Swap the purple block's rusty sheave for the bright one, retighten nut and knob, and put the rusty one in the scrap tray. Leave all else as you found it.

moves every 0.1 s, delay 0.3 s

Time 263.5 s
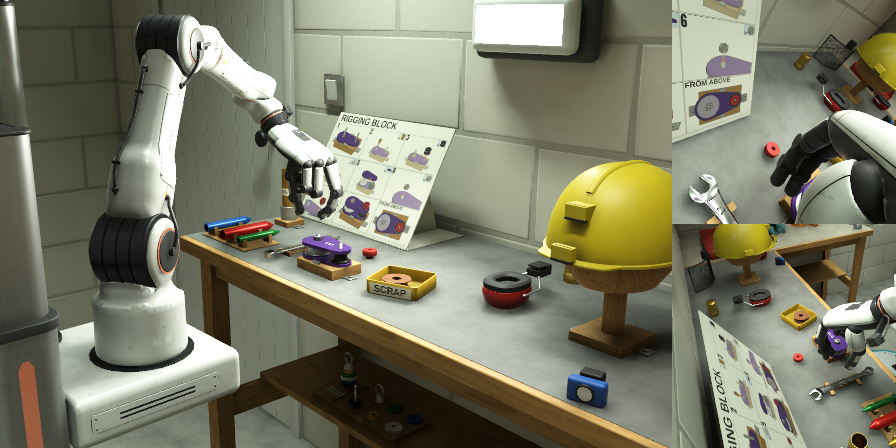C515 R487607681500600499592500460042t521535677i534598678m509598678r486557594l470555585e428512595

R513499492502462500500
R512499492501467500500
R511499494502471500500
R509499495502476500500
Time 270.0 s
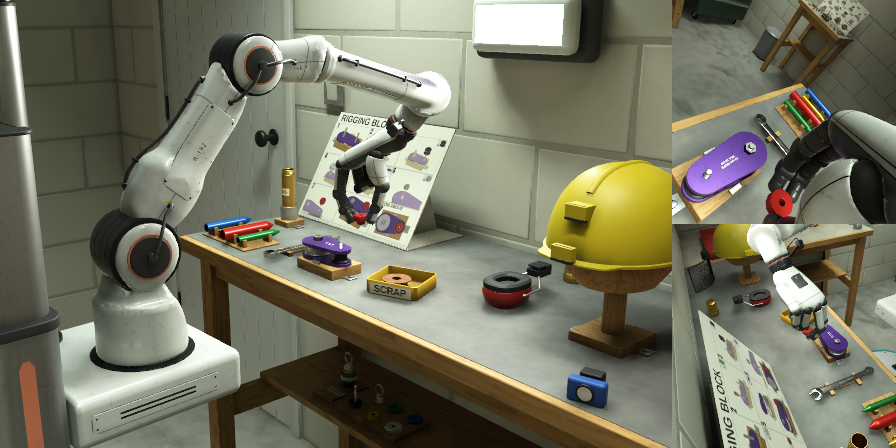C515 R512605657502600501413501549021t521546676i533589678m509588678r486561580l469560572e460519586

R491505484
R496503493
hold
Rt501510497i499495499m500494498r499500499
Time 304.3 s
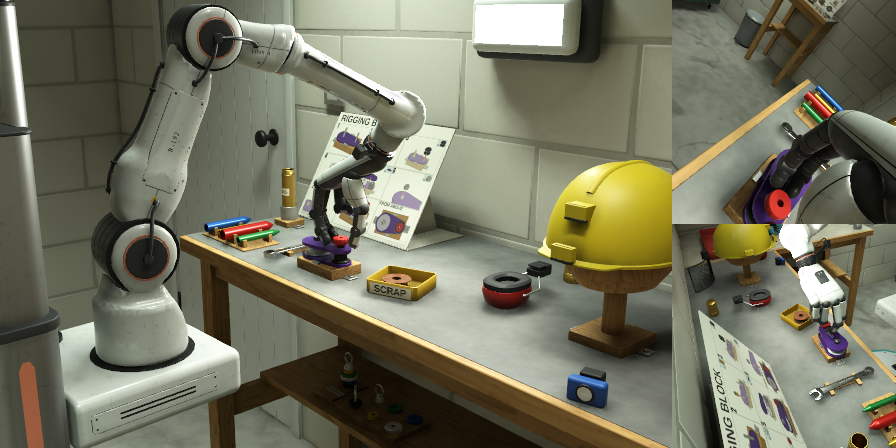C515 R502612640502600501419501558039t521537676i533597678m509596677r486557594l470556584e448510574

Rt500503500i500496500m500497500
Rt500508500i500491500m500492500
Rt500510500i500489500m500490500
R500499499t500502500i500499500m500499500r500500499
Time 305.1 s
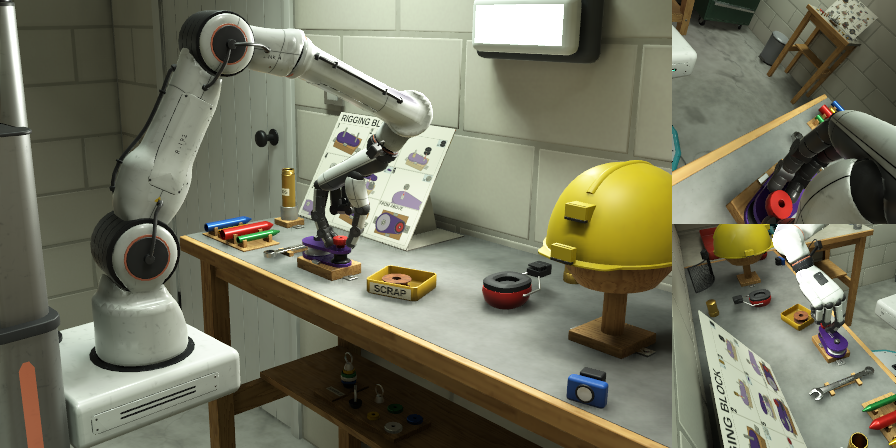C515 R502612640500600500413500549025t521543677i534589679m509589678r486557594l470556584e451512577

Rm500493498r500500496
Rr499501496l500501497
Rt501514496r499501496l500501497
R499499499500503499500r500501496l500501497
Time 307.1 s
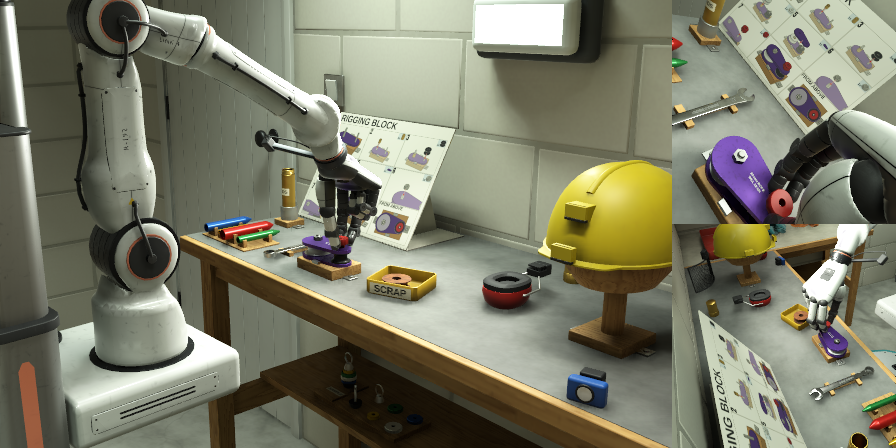C515 R502612640500600499551501586021t521546676i534588678m509589677r486561579l469559572e414503554

R500500499499515499500t504514496m499492497
R500500499499516499500
R500500499499516500500
R500500499500517500500
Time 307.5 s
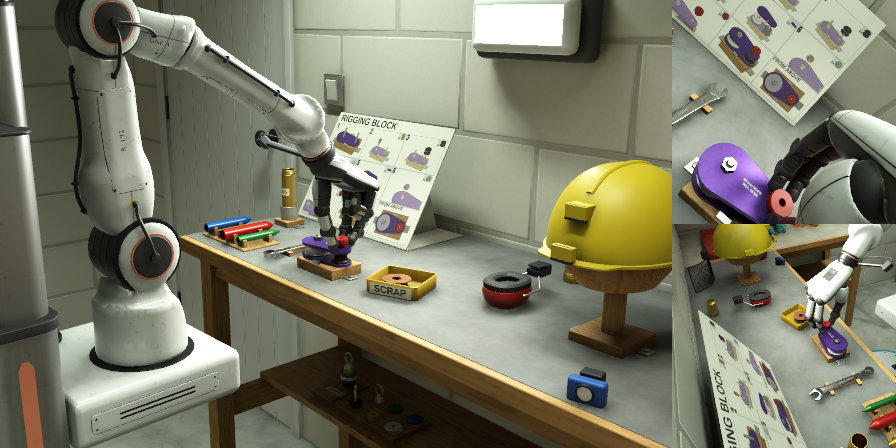C515 R501612640500600500571500571021t521546676i534588678m509589677r486561579l469559572e412503551

R500500499500519500500
R499500499499520500500
R500500500499526500500
R500500500499532499500
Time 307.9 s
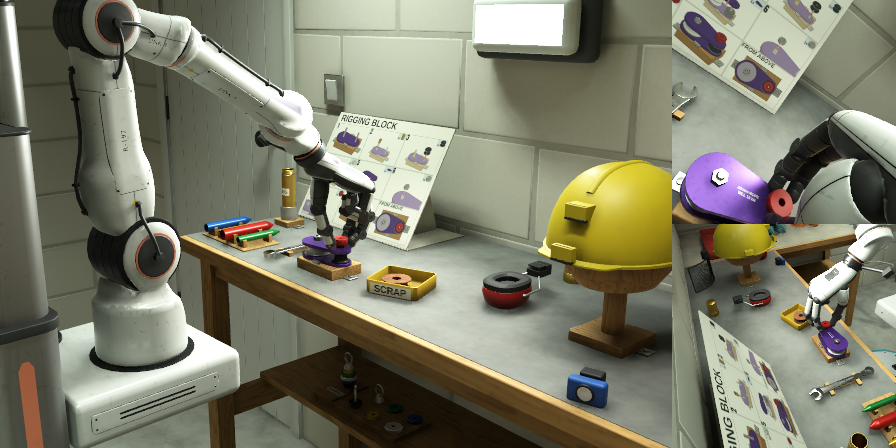C515 R501612640500600500586500551021t522546676i534588678m508588677r486561579l469559572e412503550

R500500500499535499500
R500499500499542500500
R501499500499547501500
R501500500499550501500t501515495m500495498
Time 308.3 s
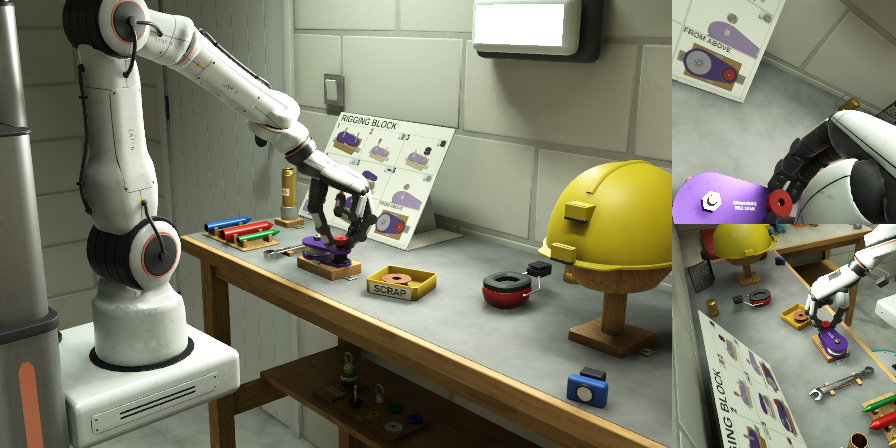C515 R501612640500600500599500516021t523546676i534589678m508588677r486561579l469559572e416503553

R501499500499551501500
R501499500499550501500
R501500500499550502500
R501499500499550502500
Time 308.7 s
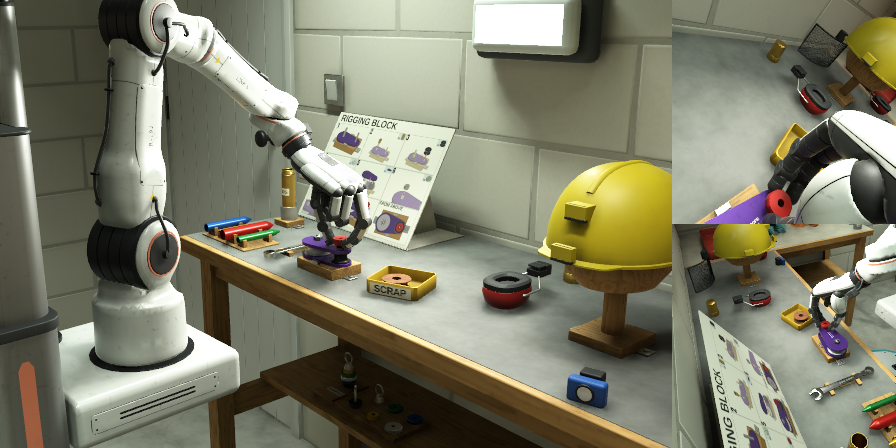C515 R501612641501600501591500458021t523545676i534588678m508587677r486561579l469559572e425504570

R501499500500551502500
R501500499500551501500
R501499499501551501500
R501499499501549501500
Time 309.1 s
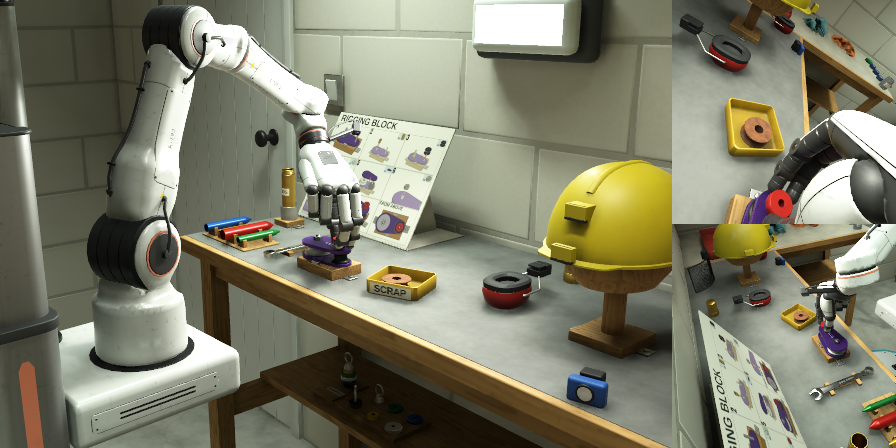C515 R502612641501600500538500407021t521545676i533588678m508587677r486561579l469559572e437511588

R501499499501549502500
R501499498502549502500
R500499498502548501500
R500499498502540500500
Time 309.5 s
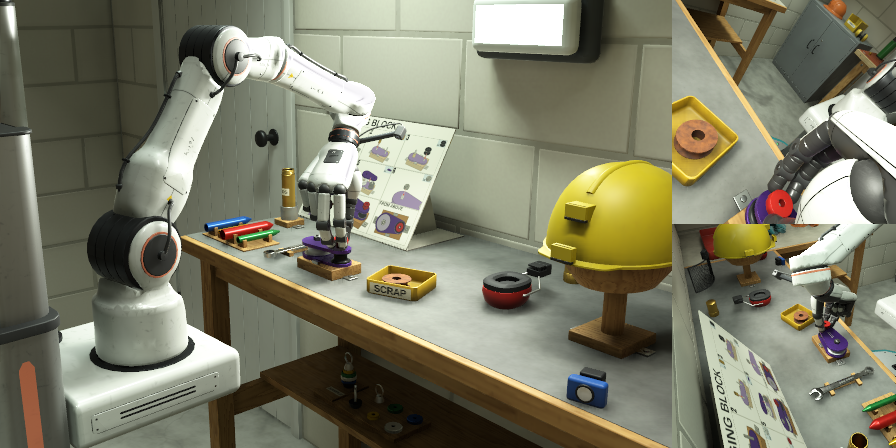C515 R502612641502600499454500411021t521545675i533588678m508588677r486561579l469559572e449519596

R500499499502530501500
R500498499503516501500
hold
hold
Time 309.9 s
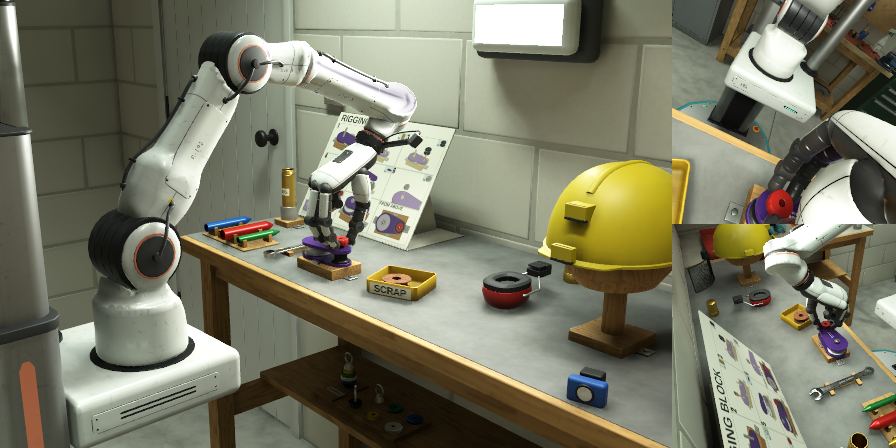C515 R502612640501600498411500454021t521545675i533588678m508588677r486561579l469559572e457520592

hold
hold
hold
hold
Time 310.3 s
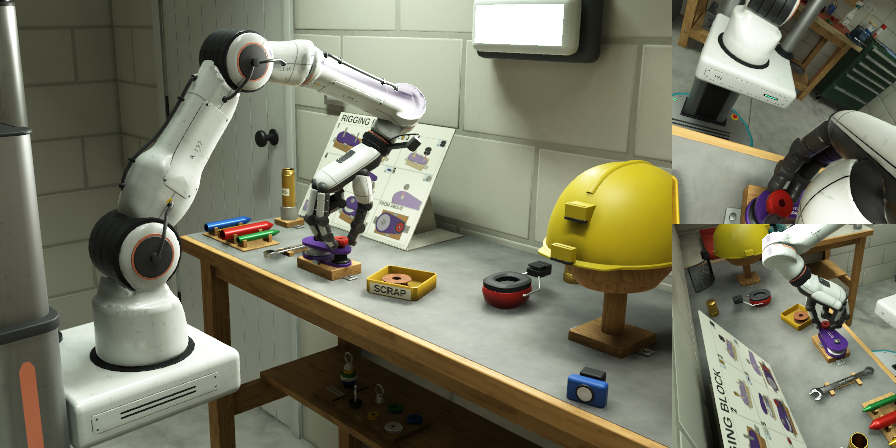C515 R502612640500600499404500473021t521546675i533588678m508588677r486561579l469559572e457520590

hold
Rt502508498i499496499m500497499
Rt499500500i500499500m500499500
Rt500499500i500501500m500501500
R500499500t500499500i500502500m500502500
Rt500498500i500502500m500502500
Rt500497500i500502500m500503500
R499499499t500495500i500506500m500505500r500498505l501498504
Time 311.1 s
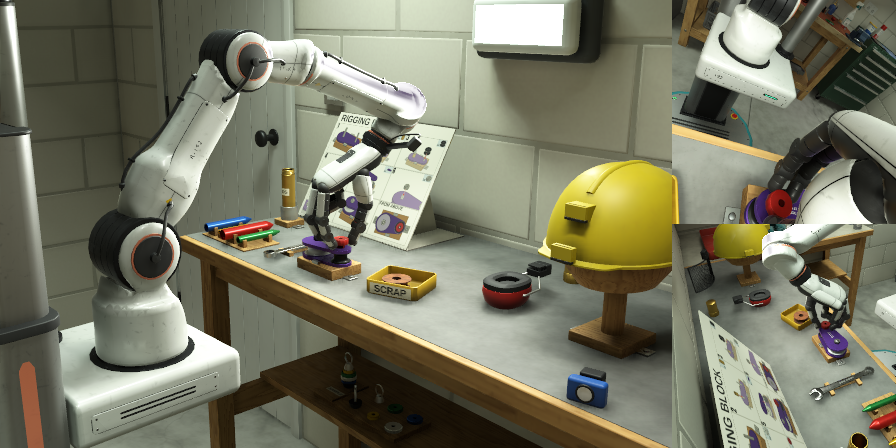C515 R502612640500600500404500472025t521544676i534589678m508589677r486561579l469559572e457519590

Rt501495501l500498505
Rm501503501r500497509l501498508
Rr500499506l501498506
R500499499500495500500t500499500m500501500r500500505l500500504
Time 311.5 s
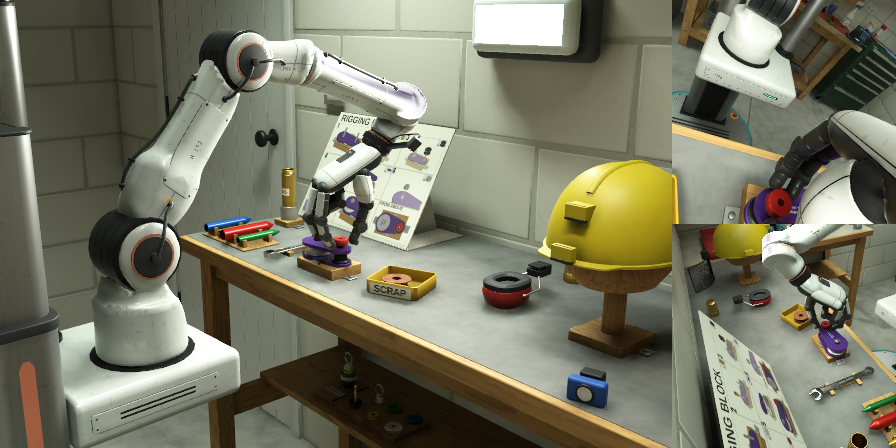C515 R502612641500600500404500472034t521540676i534595678m508594677r486560582l469558574e457520590

R500499499500485500500r500500503l500500502
R499500500500472500500r500500503l500500503
R498500501500459499500l501500502
R498499501499452499500r500499502l501500502
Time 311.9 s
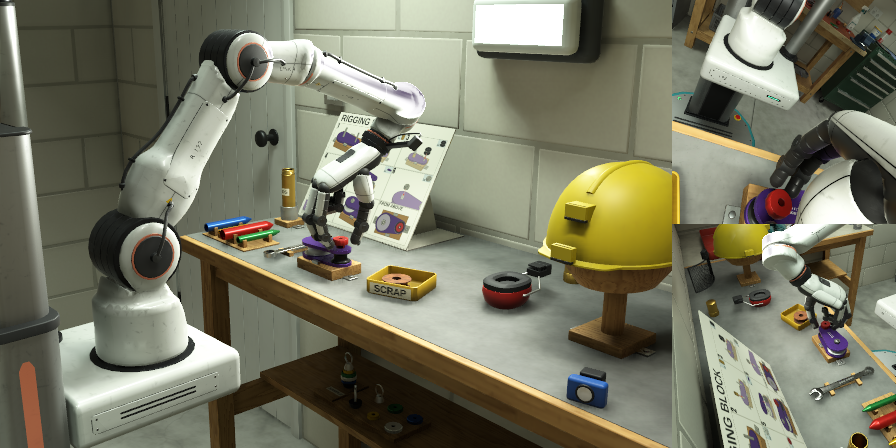C515 R503612641500600500406500467038t521537677i534597678m509596678r486558590l469556582e457520590

R498499500499450499500l501499501
R499500499499449500500
R499499499499450500500
R499498499499450499500
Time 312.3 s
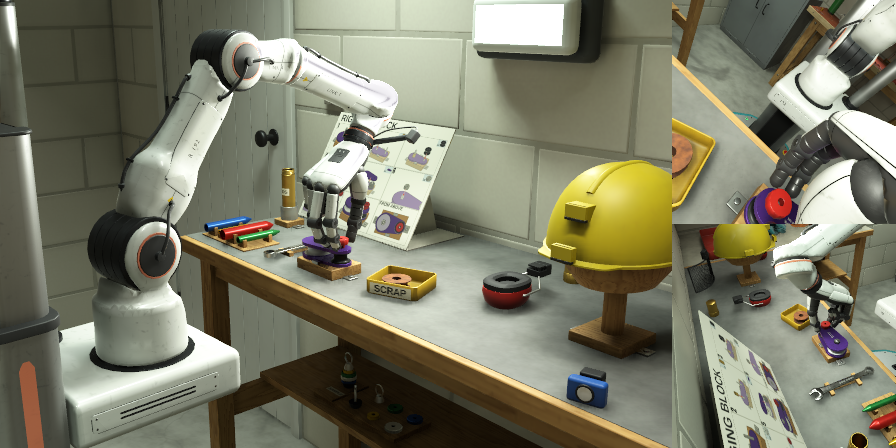C515 R502612641500600501435501424039t521537676i534597678m509596678r486558593l470556584e453520595

R498498499499449499500
R498498499499451499500
R499499499500450499500
R499499498501450499500
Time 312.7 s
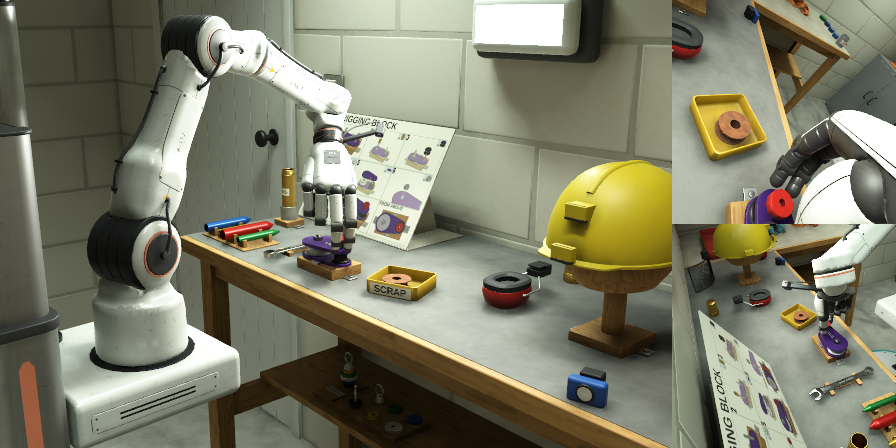C515 R502612641499600501515501401039t521537676i534597678m509596678r486557594l470555585e441514592

R498498498501450499500
R498498498501450499500
R498499498501450499500
R499499498501453499500
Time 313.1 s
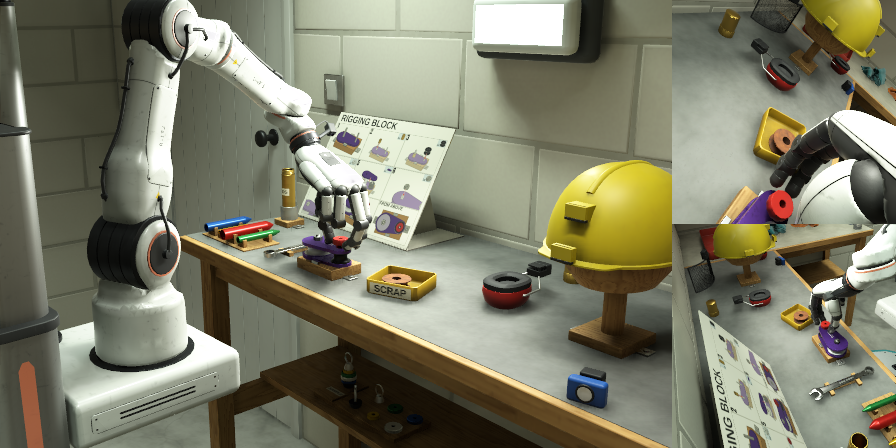C515 R502612641499600499578500438039t521537676i534597678m509596678r486557594l470555585e429506578

R499499498501461499500
R499499498502466500500
R499499498502469500500
R500498498502475500500
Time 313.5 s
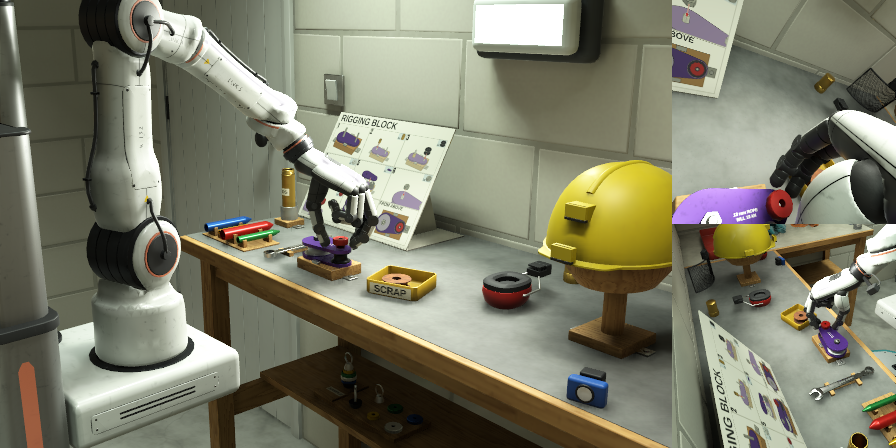C515 R501612641500600498600500498039t521537676i534597678m509596678r486557594l470555585e419503558

R500498499501479500500
R501499499501481500500
R501499499502483500500
R501499499502484500500
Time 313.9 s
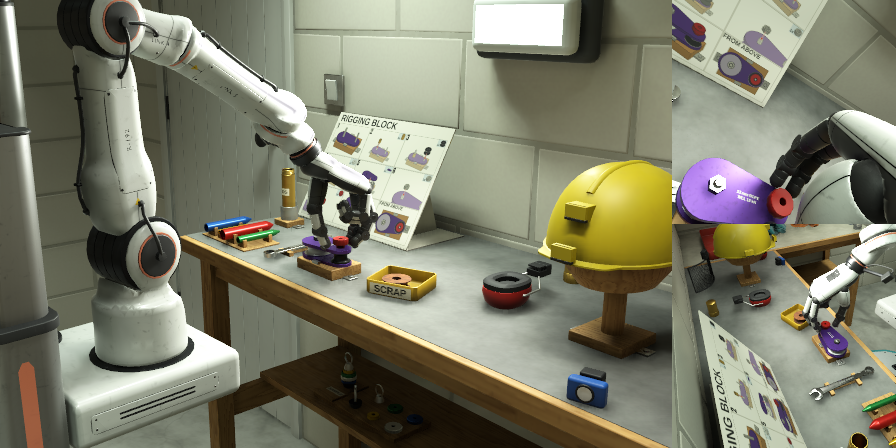C515 R501612640500600498589501546039t521537676i534597678m509596678r486557594l470555585e413503551

R501499499501485500500
R501499499501485500500
R500499499501484500500i500499500
R500499499501483500500
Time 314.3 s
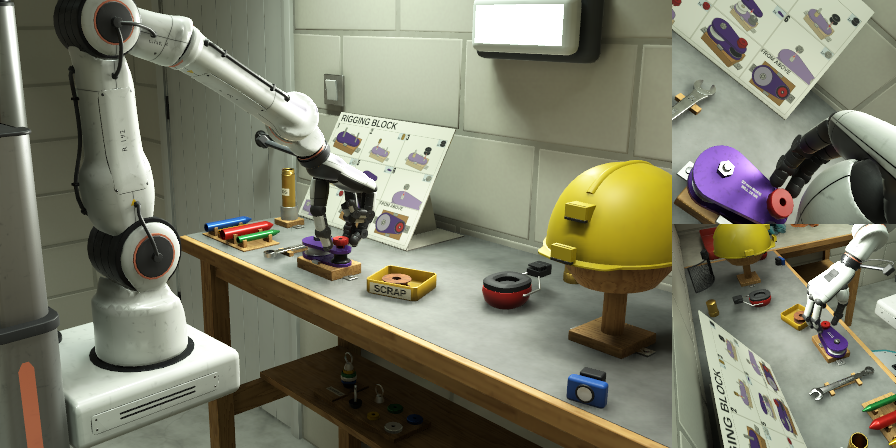C515 R501612640501600499574501567039t521537676i534597678m509596678r486557594l470555585e412503551

R499499499501482501500i500497499
R499500499501480501500i500495499
R500500500501478501500
R501499500501476501500i499500500
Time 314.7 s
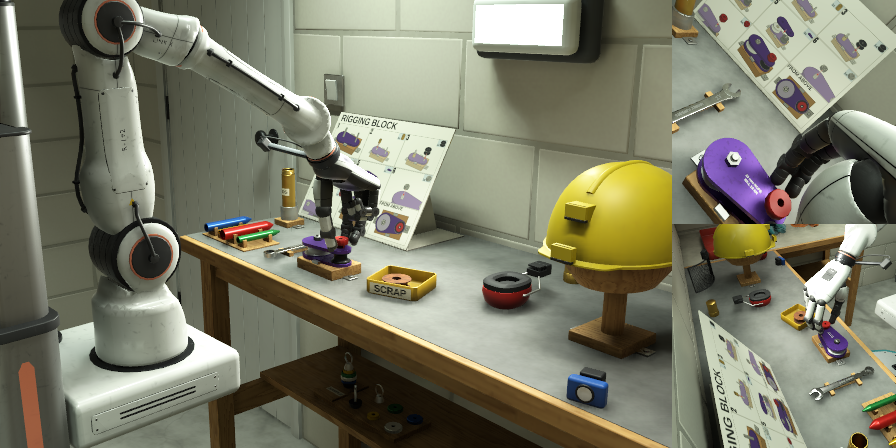C515 R502612640502600499555500583040t521537676i534599679m509596678r486557594l470555585e413503552

R501499500500472501500i500501500
R501500499500467501500
R501500499500463502500
R501500499500458502500
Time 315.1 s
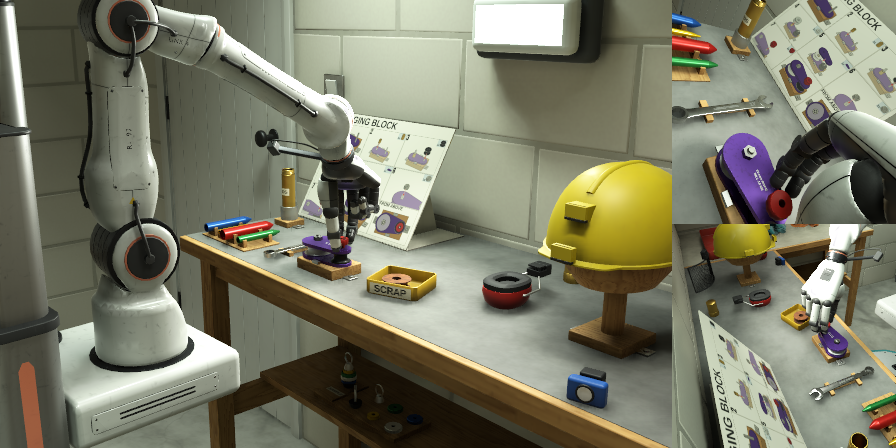C515 R502612640502600499524500597038t521537676i533596678m509596678r486557594l470555585e418503556

R501500500500452502500
R501500500499450502500
R501501500499454502500
R500501500498462502500
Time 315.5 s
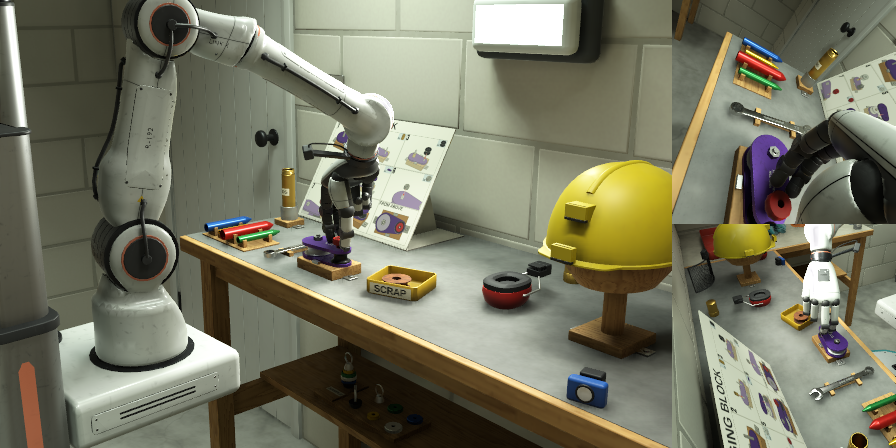C515 R502612640503600500464500593039t521537676i534597678m509596678r486557594l470555585e432504564

R500500499498475502500t500503500i500496500m500497500
R500500499498488502500t500504500i500495500m500495500
Rt500504500i500495500
R499500499499500500500t500504500i500495500m500495500
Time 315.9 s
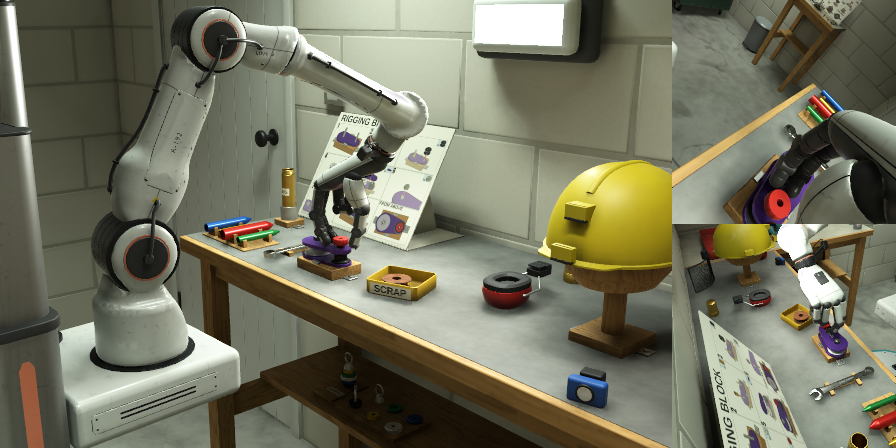C515 R502612640502600501416501555039t521537676i534596678m509596678r486557594l470555585e448510575

Rt500504500i500495500m500495500
Rt500504500i499500500m500495500
R500499498t500499500i500502500m500495500
Rt500503499i500497499m500499499
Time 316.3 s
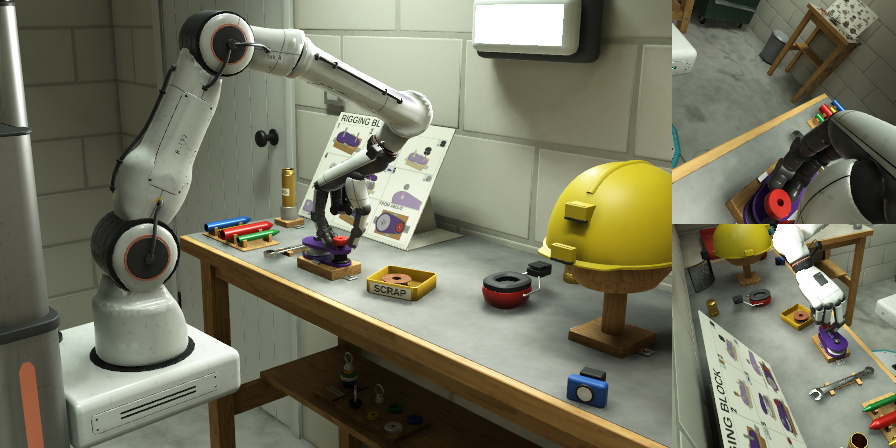C515 R502612640501600500413501549027t521542676i534590678m509590678r486557594l470555585e451512577

Rt502521494i499487497m500491496r500500497l500501497
Rt504536487i497480494m499483492r500500496l501500496
Rt506545480i496476491m499478489r500500496l501501496
Rt505538484i496479492m499482491r500500496l501501496
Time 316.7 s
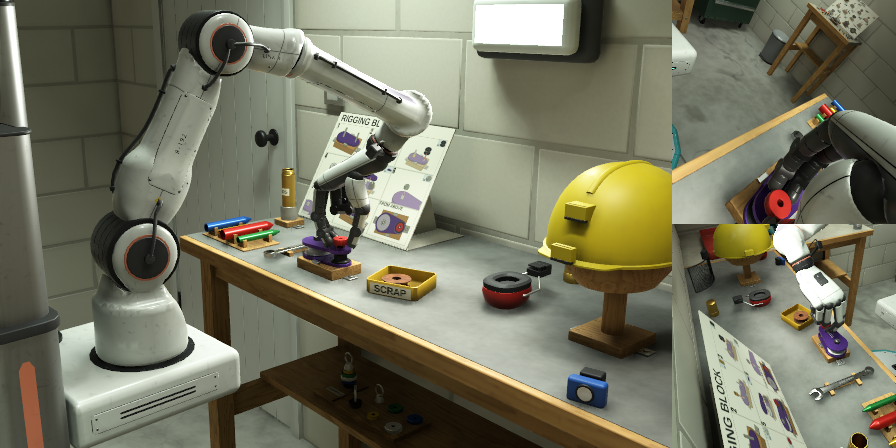C515 R502612640501600500413501549024t521543676i534589678m509588678r486557593l470555585e451512577

Rt505540483i496477492m500480491r500500496l501501496
Rt506543481i495475491m500479490r500501496l500501497
Rt506544480r499501496l500501497
R499499499500503500500m499478489r499501496l500501497
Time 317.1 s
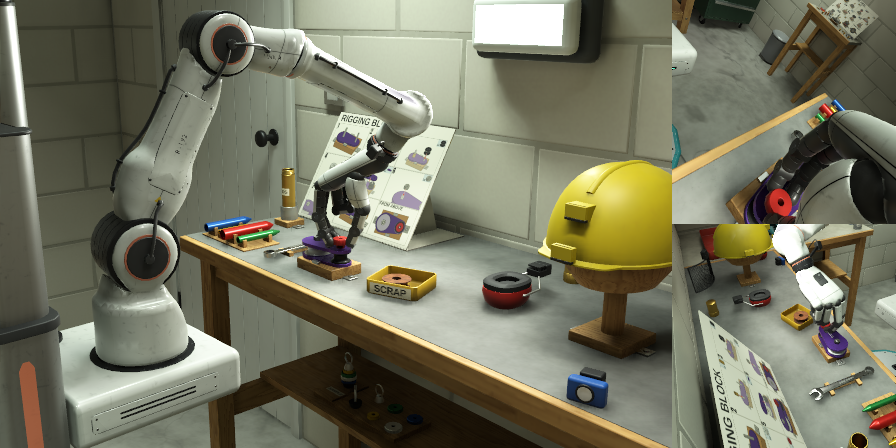C515 R503612640501600500413501549019t521547676i534588678m508586677r486557588l470556579e451512577

R499499498500513500500r499501496l500501497
R498499498500525500500
R498499498500538499500i495475490r500502498l500501498
R498499498500547499500
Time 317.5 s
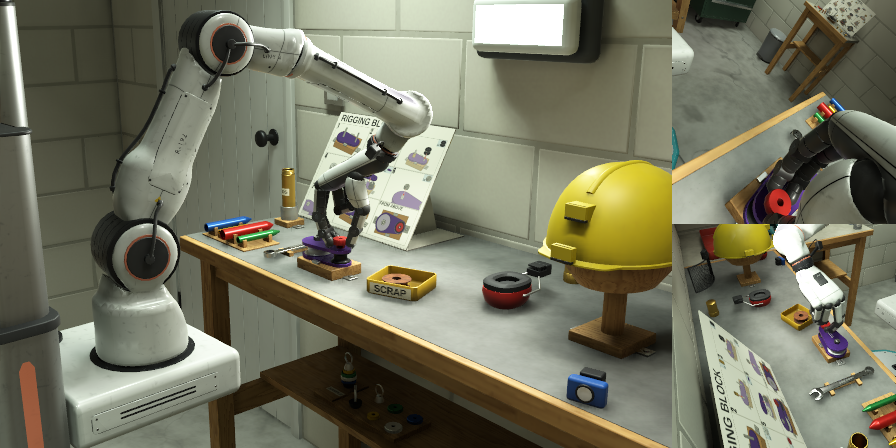C515 R503612640501600500414500551019t521546676i534588678m509586677r486558583l470558575e451512577

R497499498501550499500
R497499498501548499500t508545480m498478490r499502499
R497499499501543498500
R497499499501537498500
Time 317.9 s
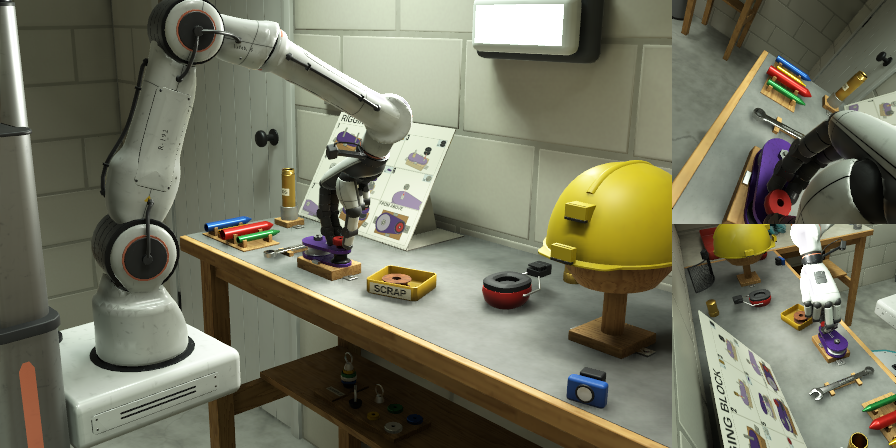C515 R502612640500600499458501591019t520546676i534588678m510586677r486560580l469559573e440507569

R497499499501533498500
R497500500500529499500
R497500500500525499500
R497500500500522499500
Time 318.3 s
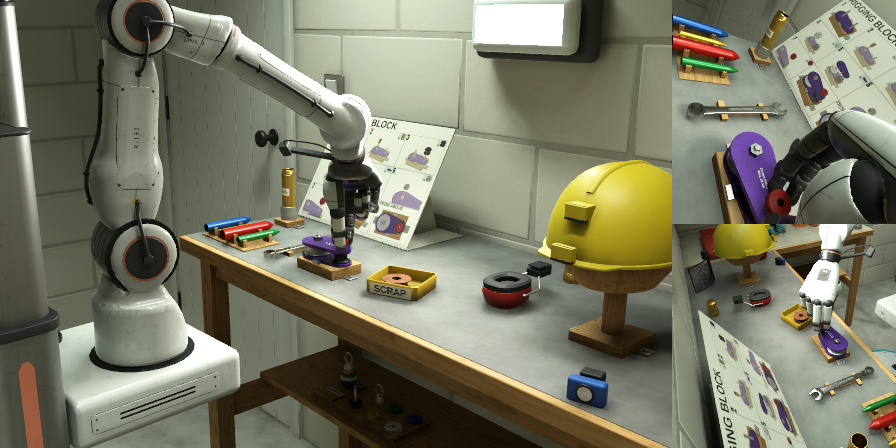C515 R502612640500600499512501599019t521546676i534588678m508585677r485561580l469559572e423503559

R497500500499520499500
R498500500499518499500
R498500500500516499500
R498500500500516499500
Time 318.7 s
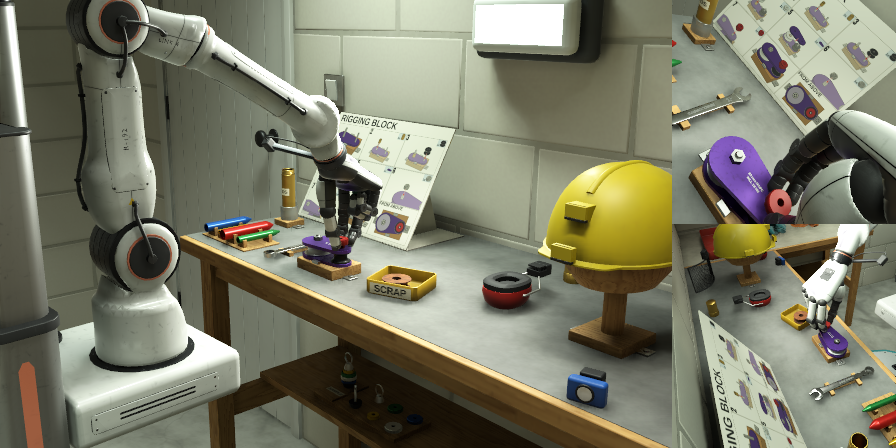C515 R502612640500600500550500587019t521546676i534588678m508585677r485561580l469559572e415503554

R498500500499516500500
R498500501499516500500
R498500501500516500500
R498500500500517499500
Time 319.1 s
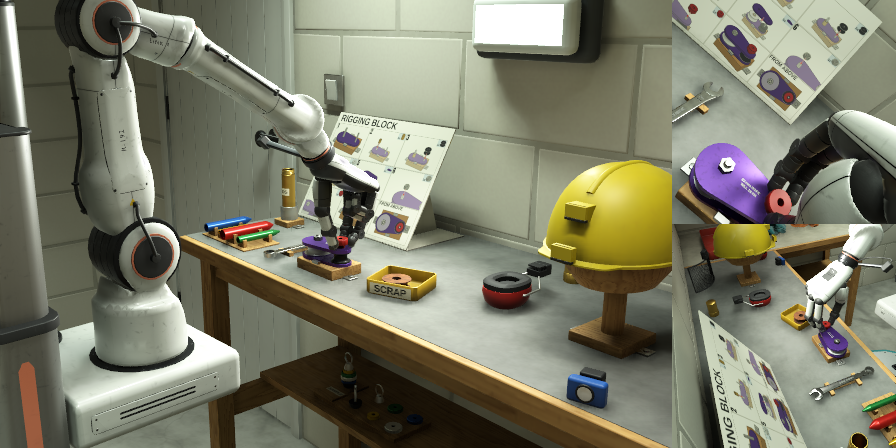C515 R502612640500600500572500569019t521546676i534588678m508585677r485561580l469559572e412503551

R498500501499519500500
R498500501499521500500
R499500501499523500500
R499499501499529500500
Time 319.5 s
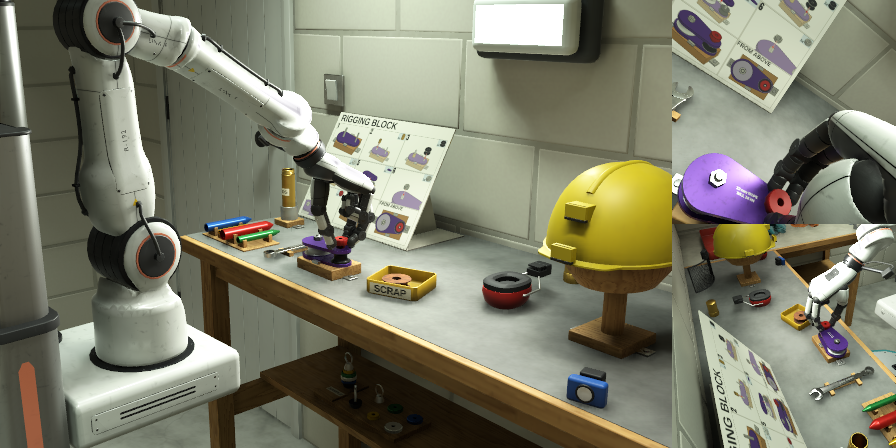C515 R502612640500600500585500552019t521546676i534588678m508585677r485561580l469559572e412503550

R499499502499538500500
R500499502499545499500i496474490m499480490
R500499502499549499500
R501499502499550500500
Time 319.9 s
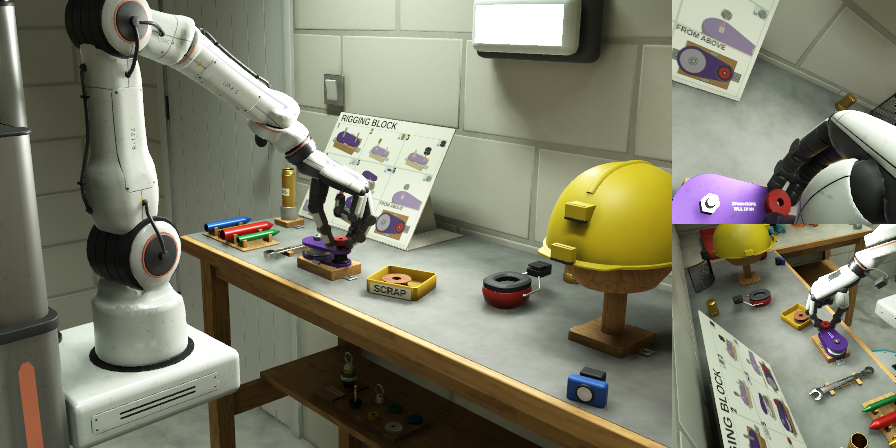C515 R501612640500600500599500511019t522546676i534588678m508585677r485561580l469559572e415503553

R501499502499552501500
R502499502499552501500
R502499502500553501500
R502499501500550500500
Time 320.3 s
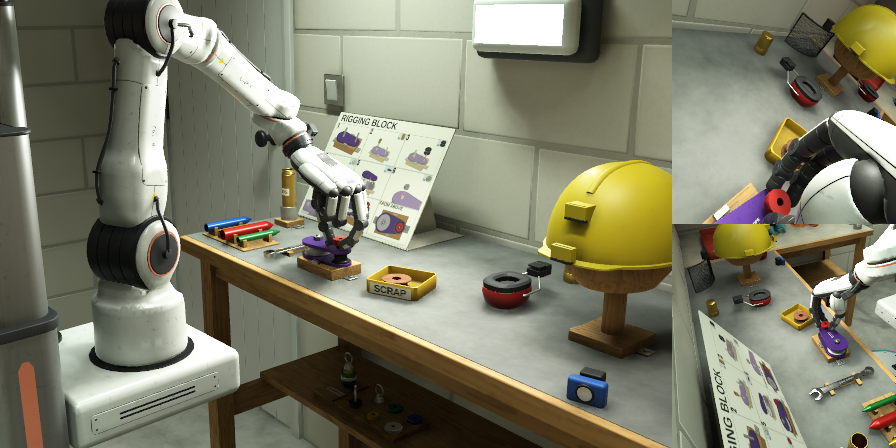C515 R501612641501600500581500442018t521546676i536587678m507584677r485561580l469559572e425504570

R502499501500548500500
R502499500500542501500
R502499500500535501500
R502498499500528501500
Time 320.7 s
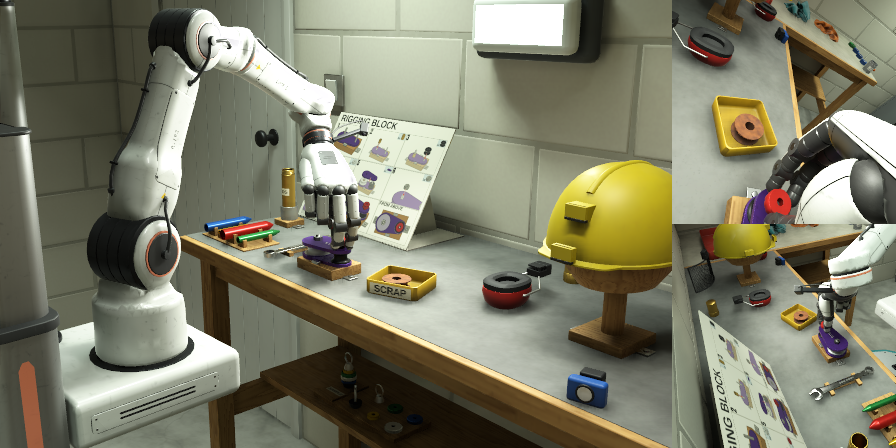C515 R501612641501600500518500402018t521547676i536587678m507585677r485561580l469559572e437511589

R502498499501526501500t509544480i493474489m500481491
R501498499501526500500
R501498499501526500500
R501499499501525500500
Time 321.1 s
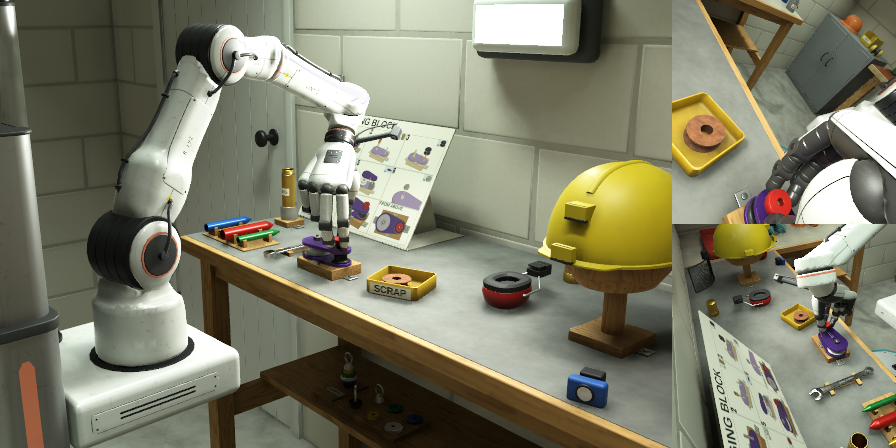C515 R502612641500600499469499405018t519547676i536587678m507585677r485561580l469559572e447517596

R500499499501520500500
R500498500501514500500t514544480i496473489
hold
hold
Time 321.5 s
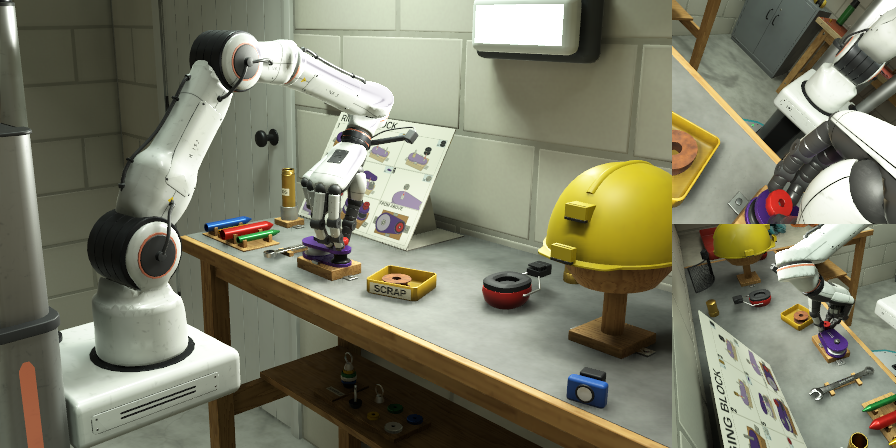C515 R502612641500600499437500422018t516547675i533587678m507586678r485561580l469559572e452520596

Rt513538485i496477491m500482492
Rt506517495i498490497m500492497
Rt499500500i499500500m500501500
Rt500499500i499501500
Rt500499500i499502500m500501500
Rt501498500i500501500m500501500
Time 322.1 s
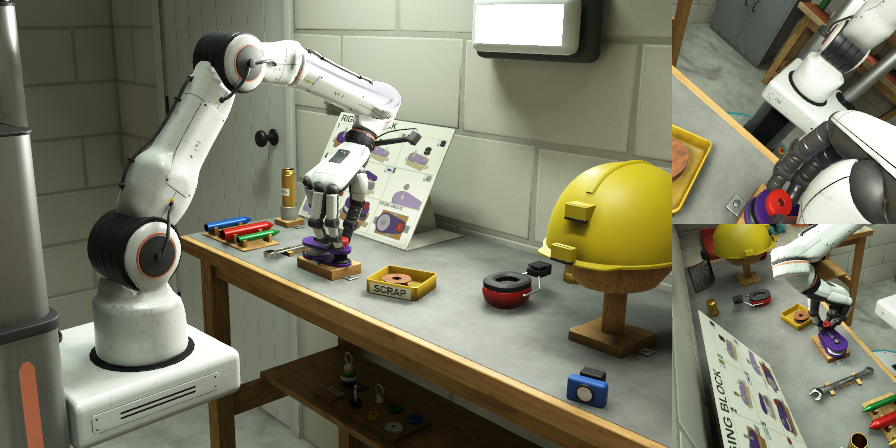C515 R502612641500600500431500428019t516547675i535587678m507586678r485561580l469559572e454520595

Rt501495500i500503500m500503500r500500501l500500501
Rt503490500i499510499m500510499r500500504l500500504
Rt504490500i499513499m501512499r500499506l500499505
Rt504493501i500507500m501507500r500497509l501497508
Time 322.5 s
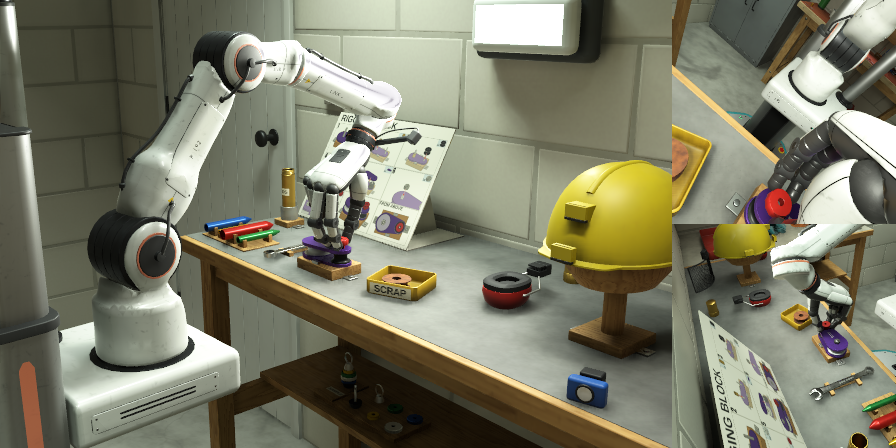C515 R502612641500600500431500428024t516545676i534591679m507590678r485561580l469559572e454520595

Ri500500501r500497507l501498505
Ri500498500r500500503
Rt501500500r500500503l501500502
R500497498r500500503
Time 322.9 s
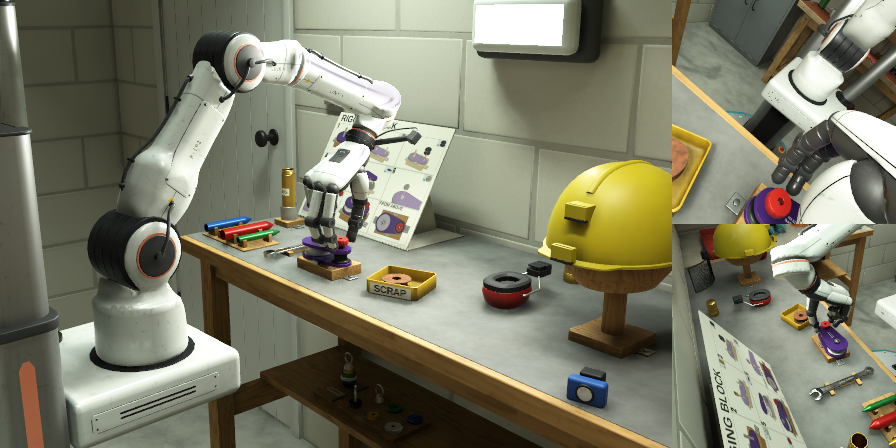C515 R502612641500600500431500428047t520534676i534603678m508601678r486559587l469557578e454520595

R500493498l501500502
R499487499r500499502l500499502
R499481499
R499475499l501499501
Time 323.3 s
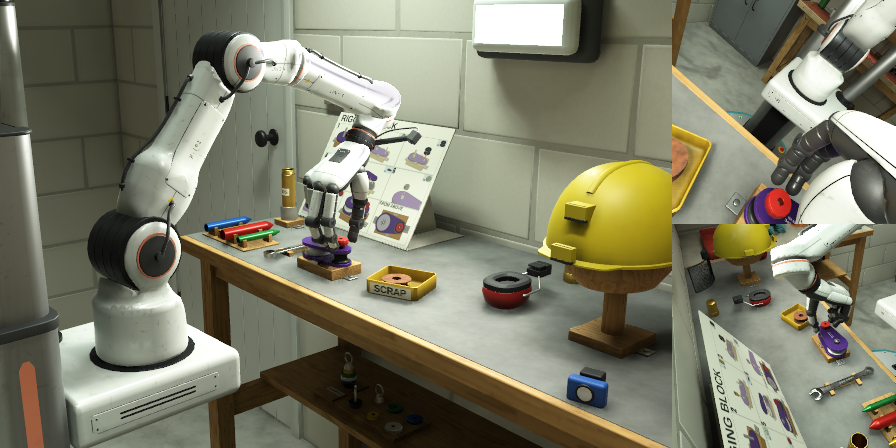C515 R502612641500600500431500428046t521533677i534600678m508600678r486558592l469556583e454520595

R500470499
R500472500
R500478500
R500488499
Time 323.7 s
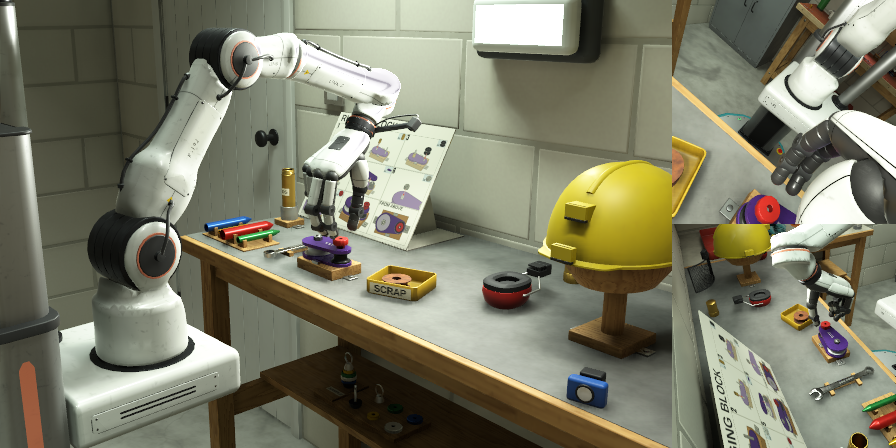C515 R502606641500600500431500428046t521533677i534600678m508600678r486557594l469555584e452519594

hold
hold
hold
hold
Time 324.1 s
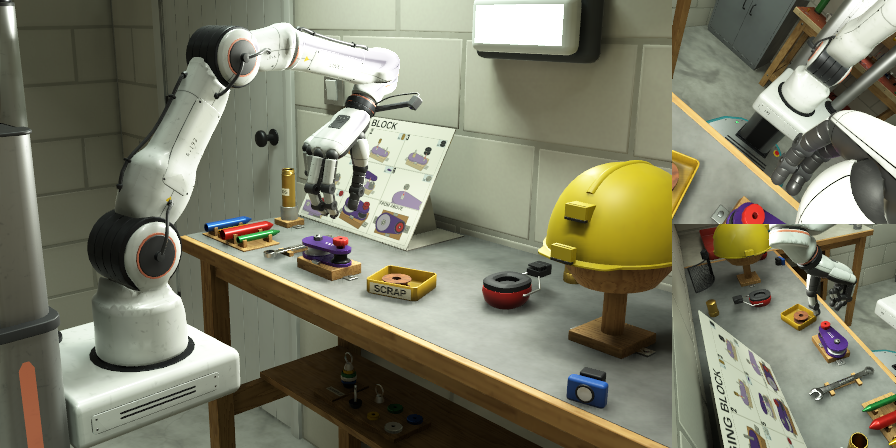C515 R502595641500600501431501428046t521533677i534600678m508600678r486557594l470555585e452518593

hold
R499500498
hold
hold
hold
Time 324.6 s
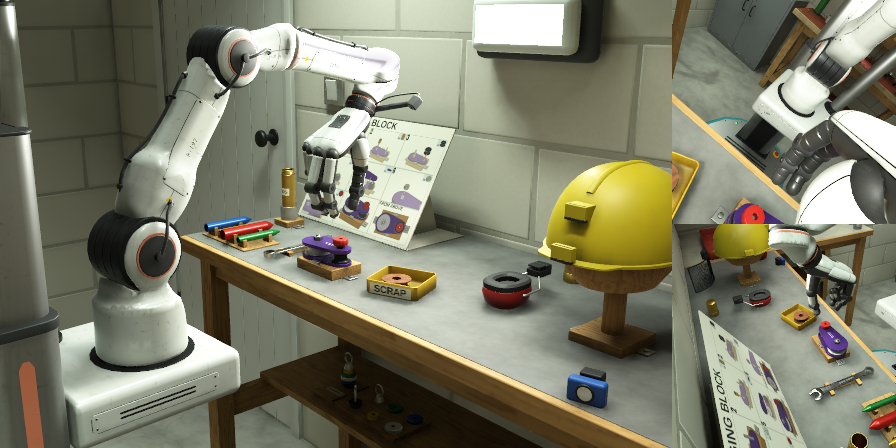C515 R502595641500600500431500428046t521533677i534600678m508600678r486557594l470555585e452518593

hold
hold
hold
hold
